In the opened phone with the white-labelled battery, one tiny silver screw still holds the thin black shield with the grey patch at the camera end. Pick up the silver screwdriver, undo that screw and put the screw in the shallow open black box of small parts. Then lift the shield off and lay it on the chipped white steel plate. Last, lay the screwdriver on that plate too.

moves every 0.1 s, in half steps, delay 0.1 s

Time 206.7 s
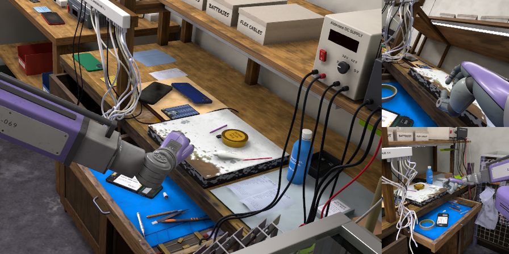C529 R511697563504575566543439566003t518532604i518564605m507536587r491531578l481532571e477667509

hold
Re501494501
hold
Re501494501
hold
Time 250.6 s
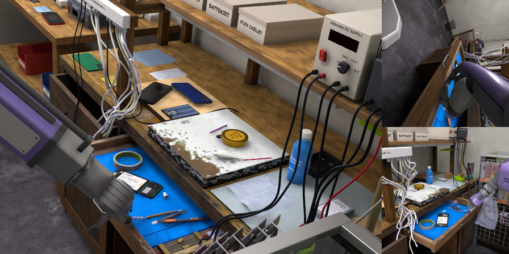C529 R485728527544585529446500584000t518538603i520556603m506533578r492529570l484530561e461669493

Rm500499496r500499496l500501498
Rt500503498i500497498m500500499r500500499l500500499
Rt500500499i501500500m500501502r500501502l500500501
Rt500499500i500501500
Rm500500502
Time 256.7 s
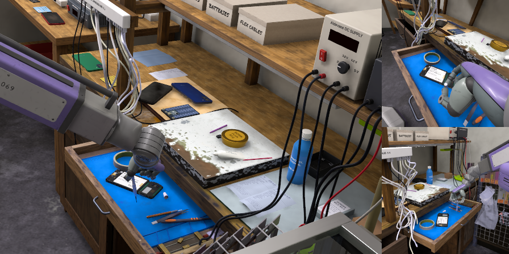C529 R485713552459590512546510588000t518538604i519556603m507532570r492528565l484530556e474654517

R499518499
R499510499
R499504499500500500500
hold
hold
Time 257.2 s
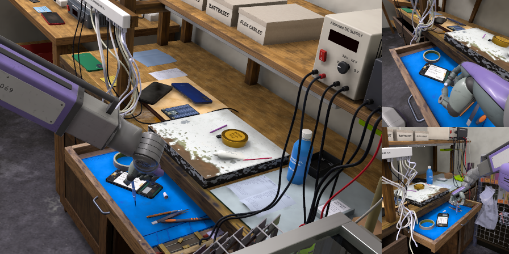C529 R485716552458590512547510588000t518538603i519556603m507532570r492528565l484530556e474657517

hold
R500502497t500507496i501495498
R504502496497498492500
R509500494493498484500
R510498493492496480500
R510500493493496482500
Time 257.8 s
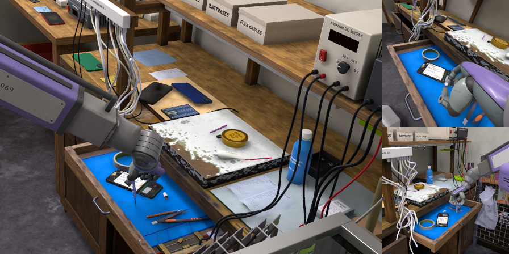C529 R486716552464593509547510588000t518538603i519556603m507532570r492528565l484530556e473656518

R506500494496498487500
hold
hold
hold
R504500496497498492500
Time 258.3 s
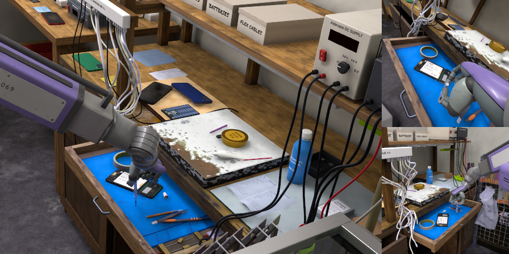C529 R488716551470595506546509588000t518538603i519556603m507532570r492528565l484530556e471655518

R509500494493496482500
R506500494490496473500
R501500496489496472500
R500500497492498480500
R500500497496500490500
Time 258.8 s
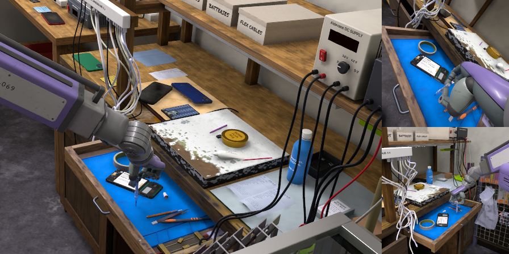C529 R490716550487599499545507589000t518538603i519556603m507532570r492528565l484530556e466653520

R500500497
hold
hold
Rt502511493i502490494m500501501r499501499l500501502
Rt502517488i503485489
Rt503517488i504484489r500501498
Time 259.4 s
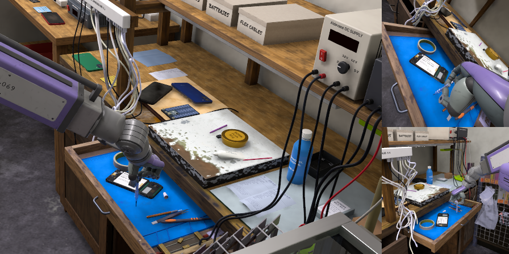C529 R490716550489599498545507589000t518538603i519556603m507532571r492529565l483531556e464652521

Rt503519487m500500499l500500501
hold
hold
R500478508500510500500
R501460521500520500500
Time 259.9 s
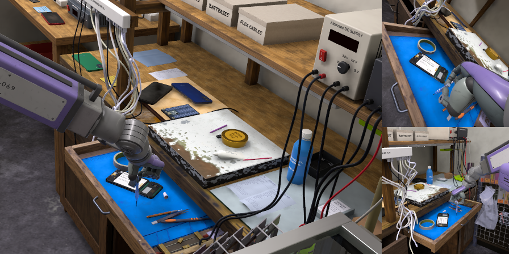C529 R490716550489599498546507589000t518539603i519555603m507533570r492529564l483531557e464652521

R500464537501534501500
R503482548503546500500
R503492551503550500500
R503494548503548500500
R503498540501540501500
